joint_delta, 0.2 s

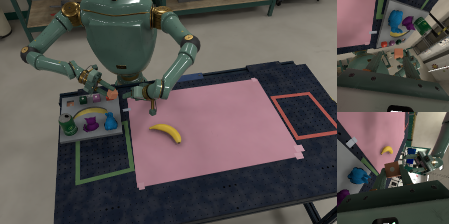R joints 75 39 -75 113 -109 33 -120, 486 31 173, 27 89 -37, -17 42 89, 35. L joints 107 35 -105 63 -60 103 8, 538 144 203, -31 -71 -63, 41 -70 58, 58. Torso joints 336. Base. Camera 1405 399 1170, -63 -6 -77, -9 100 -1

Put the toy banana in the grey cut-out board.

R509530505517511544547490 L495503502486472526378500 B500500500
